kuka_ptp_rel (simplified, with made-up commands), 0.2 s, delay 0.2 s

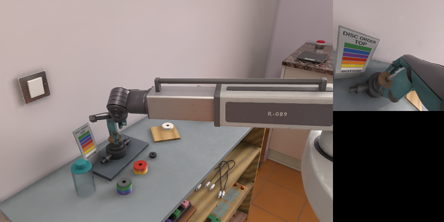R joints -4 85 172 -33 -66 65, 777 -38 954, 0 -1 -100, 61 -79 0, 42, tips 16 20 122, 23 76 123, 6 77 123, -8 29 66, -17 31 57. Torso joints 713. Base. Camera 328 713 1535, 27 -83 -48, -95 -31 -1

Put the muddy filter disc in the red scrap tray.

PTP_REL {A1 0.06, A2 2.70, A3 -0.5, A4 0.58, A5 -2.24, A6 -1.62}
GRIP(27.2)
SET_thumb({thumb_x -0.7, thumb_y -3.1, thumb_z 2.0})
SET_index({index_x 0.3, index_y 2.1, index_z 0.9})
SET_middle({middle_x 0.2, middle_y 1.3, middle_z 1.2})
